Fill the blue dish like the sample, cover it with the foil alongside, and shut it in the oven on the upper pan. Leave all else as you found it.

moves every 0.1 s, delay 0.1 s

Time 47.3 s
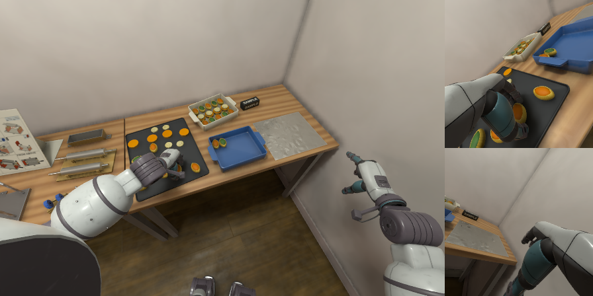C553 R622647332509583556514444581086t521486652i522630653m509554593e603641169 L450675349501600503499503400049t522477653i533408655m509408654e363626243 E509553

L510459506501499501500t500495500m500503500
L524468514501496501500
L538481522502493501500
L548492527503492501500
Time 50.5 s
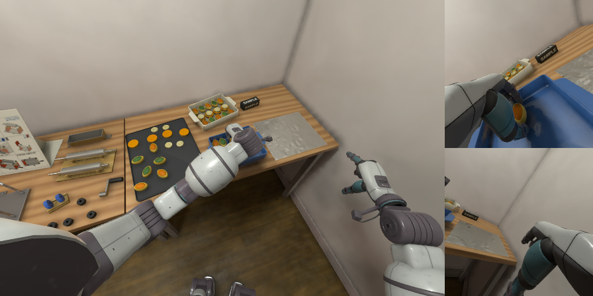C553 R622647332509583556514444581086t521486652i522630653m509554593e603641169 L515675388493598518537520409048t520477653i534409655m509409655e439650285 E509553

hold
Lt500501500i500499500m500499500
Lt500501500i500499500m500499500
Lt500502500i500498500m500498500
Li500498500m500498500
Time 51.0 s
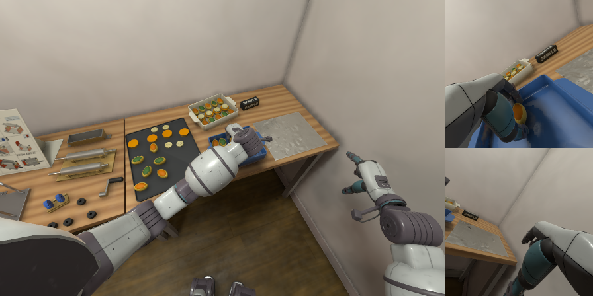C553 R622647332509583556514444581086t521486652i522630653m509554593e603641169 L515675388493598519537520409052t520479653i534407655m509407655e439650285 E509553

Li500498500m500498500
Lt501499500
L500499500
L500492500504500502500
L500485500509500504500
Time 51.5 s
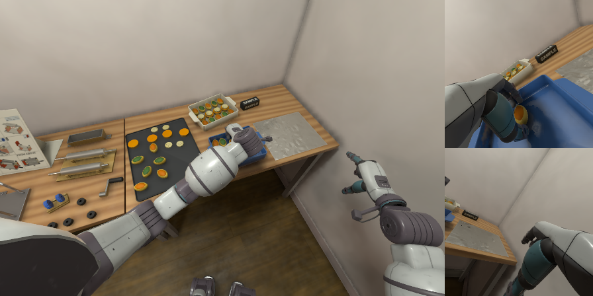C553 R622647332509583556514444581086t521486652i522630653m509554593e603641169 L515674388492598519537520409055t521480653i534405655m509405655e439650285 E509553

L499486502512500505500
L497491505512500505500
L497495508511500504500
L497497509511500504500
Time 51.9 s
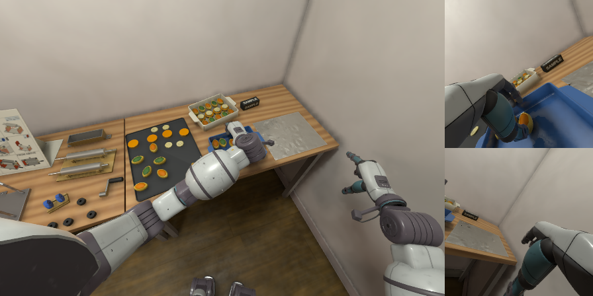C553 R622647332509583556514444581086t521486652i522630653m509554593e603641169 L514669390486593535535537414055t521480653i534405655m509405655e437650285 E509553

L496499510507500503500e495497505
L496500510e496497506
L497499507m500500499e498497505
L498498503
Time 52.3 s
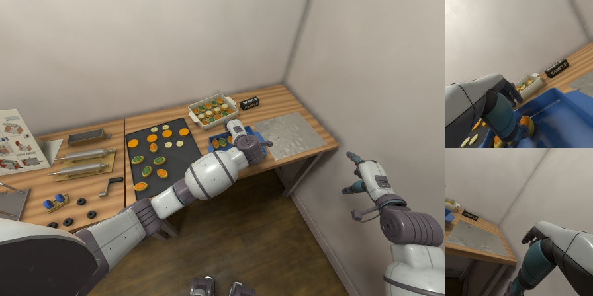C553 R622647332509583556514444581086t521486652i522630653m509554593e603641169 L513668394483589542533545417054t521479653i534405655m509405655e435649287 E509553

L499488501
L497478499500501500500
L488474495499506500500
L475478492497511502500e458492500
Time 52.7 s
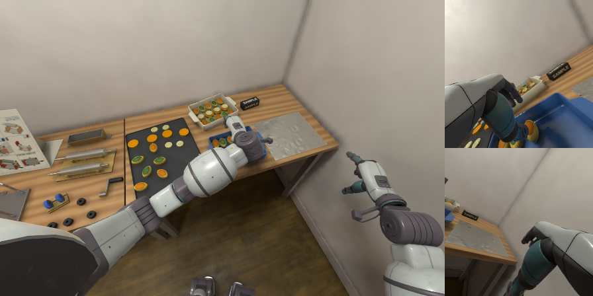C553 R621647332509583556514444581086t521486652i522630653m509554593e603641169 L512662394484589542532545417054t521479653i534405655m509405654e434648288 E509553

L465487489495516502500e442489496
L462495487495518502500e435486491
L462501486495518502500e433483488
L462500487495518502500
